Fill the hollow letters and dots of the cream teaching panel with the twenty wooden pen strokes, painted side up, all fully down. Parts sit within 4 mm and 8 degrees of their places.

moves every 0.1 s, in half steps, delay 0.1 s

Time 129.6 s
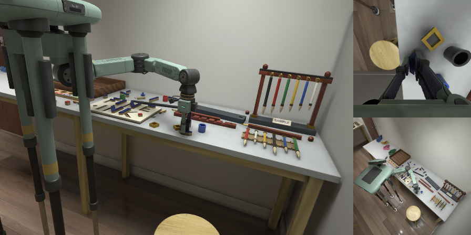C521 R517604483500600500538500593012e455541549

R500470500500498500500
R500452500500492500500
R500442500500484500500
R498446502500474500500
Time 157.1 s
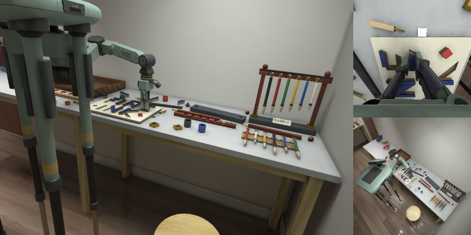C521 R464599543501600500462500408013e385526586

R502508500
R500506500
R498506500
R498510500
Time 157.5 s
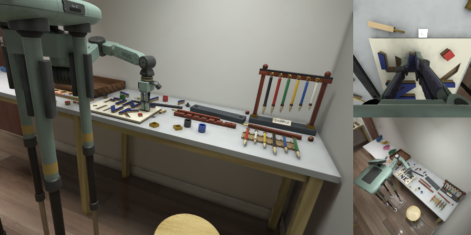C521 R465601543501600500462500408013e386527586

R500512500
R500508500
R500504500
hold
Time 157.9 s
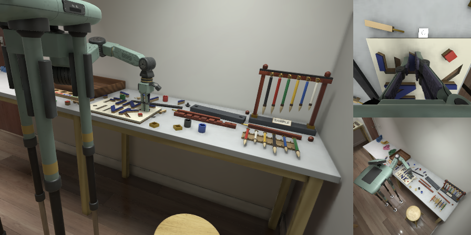C521 R465603543501600500462500408013e386528586

hold
R500502500500500500510
R500502500500500500506
hold
hold
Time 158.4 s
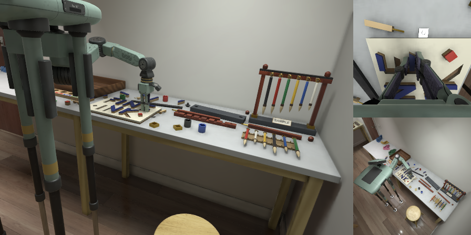C521 R465603543501600500462500408018e386528586

R500494500
R500482500
R504462503500494500500
R507440507500484500500
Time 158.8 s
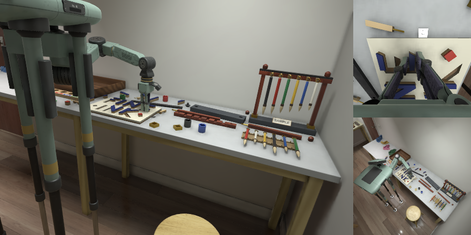C521 R465601543501600500462500408019e386527586

R516434522500474500516
R533442539500466500500e511496498
R548462555500462502500e525520505
R556480564500462502500e532516502
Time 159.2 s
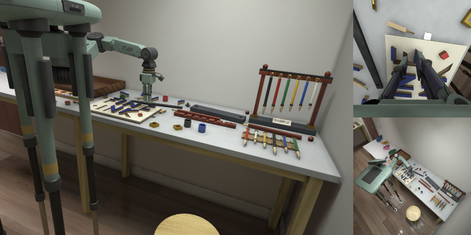C521 R468589547501600500478501402023e385523584

R556494566500464500500
R558498567502462500500
R560500567502462498500
R559502569502462498500
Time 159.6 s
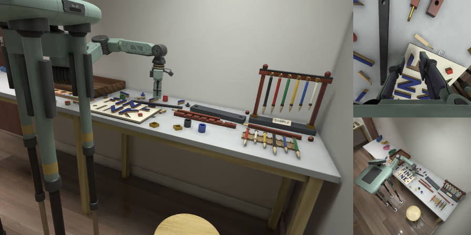C521 R480586561500600500506500400035e393525584

R557502569500462498500
R559500569500462498500
R560502567502464498500
R560502567502462500500
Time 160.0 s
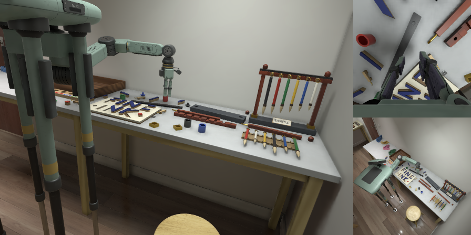C521 R492586576500600499533499406035e402526583

R559500569502462500500
R559500569502462498500
R558504567502462498500
R556508564502464498500
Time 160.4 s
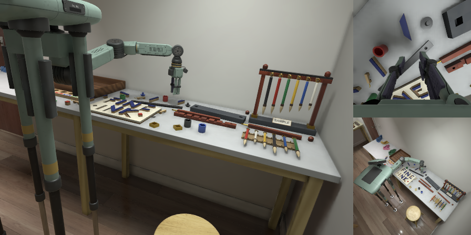C521 R505586590500600499558500418035e415529579

R548520555502470498500
R532534535502478498500
R516540520502486498500
R507532507
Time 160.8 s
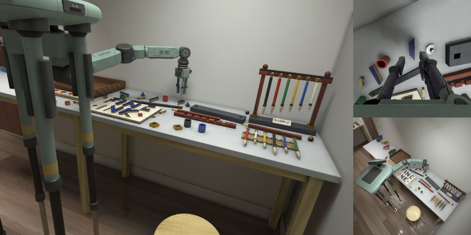C521 R514590601500600499575500433035e429534573

R502522502
R500512500
R502506500
hold
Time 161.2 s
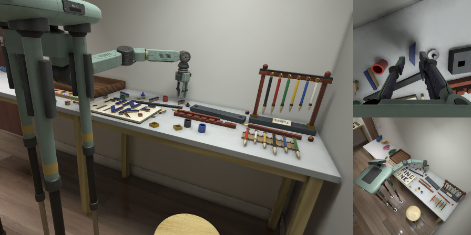C521 R515595602500600500576500435035e429537573

hold
hold
R498510500
R498522500
R498534500
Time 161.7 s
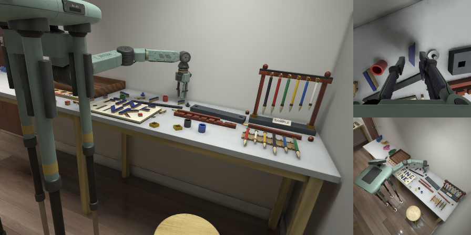C521 R515596602501600500576500435035e429537574

R500536500
R500532500
R500524500
hold
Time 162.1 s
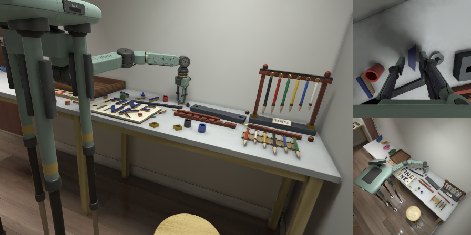C521 R515603602500600500576500435035e428540574

R500504500
hold
R500500500500500500465
hold
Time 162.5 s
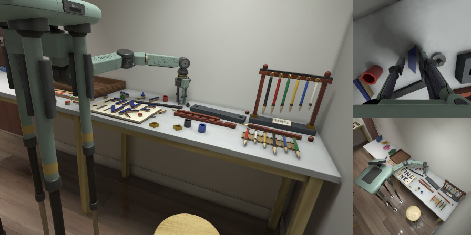C521 R515605602500600500576500435034e428541575

hold
hold
hold
hold
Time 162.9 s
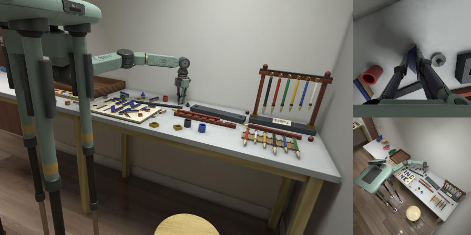C521 R515605602500600500576500435018e428541575

hold
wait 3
R500486500
R500468500
R500440500
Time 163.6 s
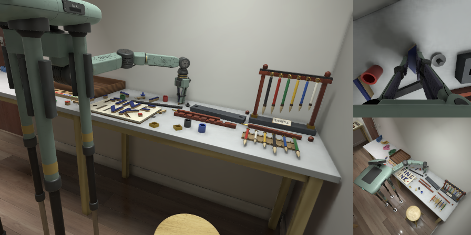C521 R515604602500600500576500435017e428541575

R500420500
R498416500
R497428495
R491456492
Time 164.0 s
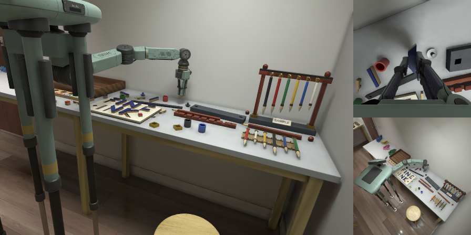C521 R515589602501600500576500435017e429534573

R487478491
hold
R496498499
hold
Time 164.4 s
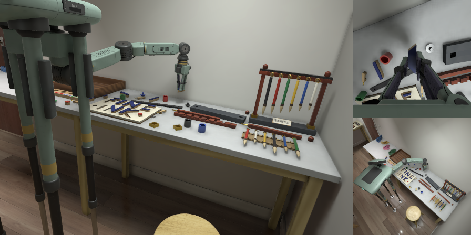C521 R513583600500600500576500435017e427530573

hold
R500500500 B499500500
B492505500
B479512500
B465520500
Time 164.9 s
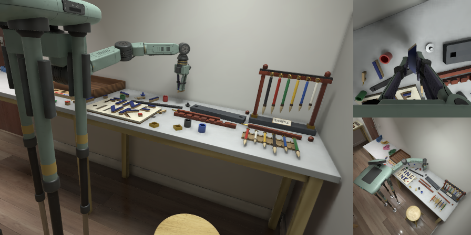C521 R512583600500600500576500435017e426530572

B456524500
B454526500
B460522500
B470516500
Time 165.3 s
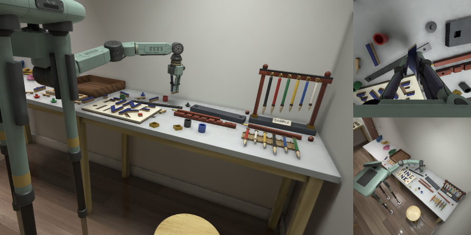C521 R501582584500600501576500435017e415530557

B485508500
hold
hold
hold
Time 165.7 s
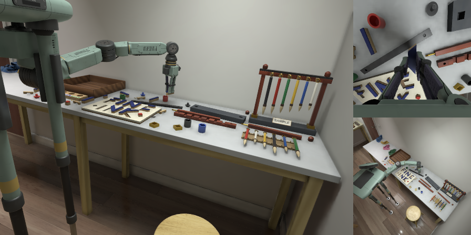C521 R495582576501600501576500435017e409530549

hold
hold
hold
R493500493500496500500
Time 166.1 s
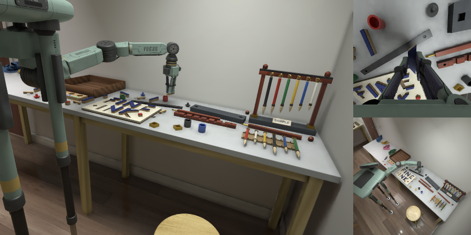C521 R496583577500600500576500435017e410530550

R484498480500490500500
R468498465500482500500
R455500452500474500500
R444500442498466500500
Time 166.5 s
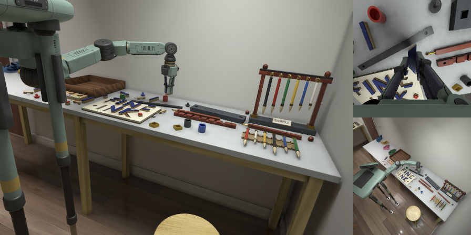C521 R492583573500600501581500441017e404528552

R439500437498462502500
R436500434498462502500
R438500432498462502500e439494518
R440500435498462502500e443502517
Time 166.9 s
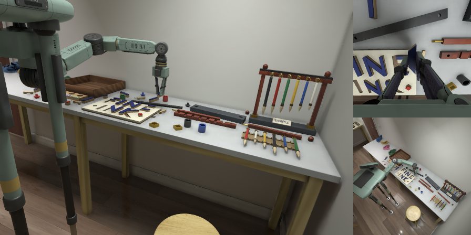C521 R480583560500600501593500463017e389522557

R438500432498460502500e446506516
R438498434498460502500e450510514
R438500432498460502500e453502509
R438500434498462502500e454494505
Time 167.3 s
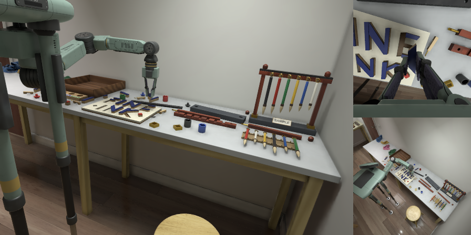C521 R467583546500600501600500491017e378523560

R438500432498462502500e460508508
R440500435498462500500e462508507
R441504437500462502500e465494501
R443514439500462502500
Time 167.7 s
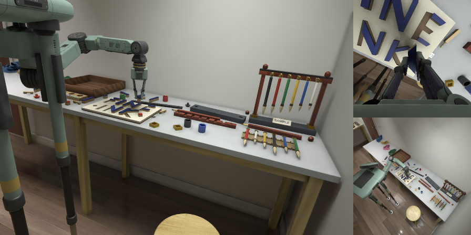C521 R454583532501600500598499519017e368523561

R448528443498464502500
R463542460498470500500
R480548480498478500500
R493540493498488502500
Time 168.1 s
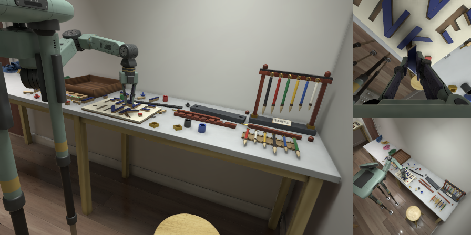C521 R444588521500600501590499543017e363521560

R500526498
R500516500500498500500
R500510500
R500506500
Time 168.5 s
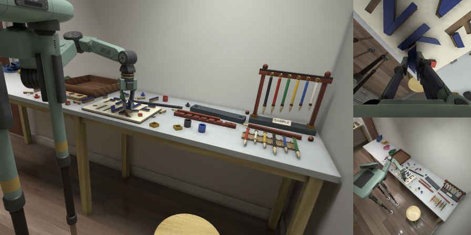C521 R443595520500600500588501548017e363523561

hold
hold
hold
R502504502
R504508503
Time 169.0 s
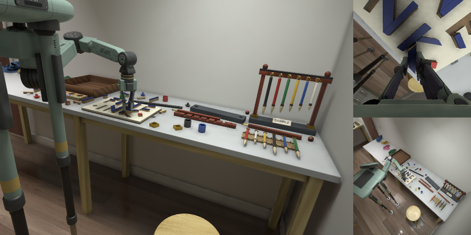C521 R443596520500600500588500548017e363523561

R502514502
R498516502
R496514501
R498512502
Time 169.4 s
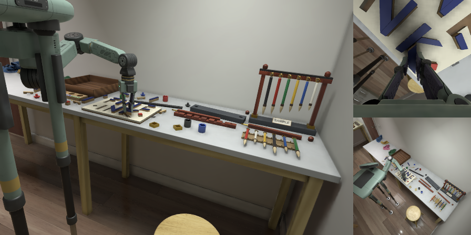C521 R443598520500600500588500548017e364524562

R498510502
R500508500
R500506500
R500506500
